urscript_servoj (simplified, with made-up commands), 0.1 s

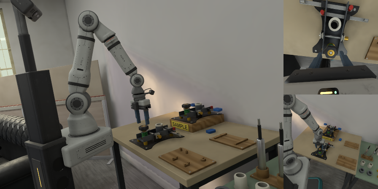R joints 45 12 143 0 25 146, 281 -220 117, 0 0 -100, -18 -98 0, 60. Torso joints 544. Base. Camera -601 -961 417, 77 63 -13, 61 -78 -14
servoj([0.7822, 0.2050, 2.4948, -0.0026, 0.4376, 2.5461])
rq_move(117)
set_torso([0.544])
set_base([0.000, 0.000, 0.0000])

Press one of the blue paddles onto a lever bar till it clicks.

servoj([0.7464, 0.2072, 2.4624, -0.0020, 0.4687, 2.4598])
rq_move(135)
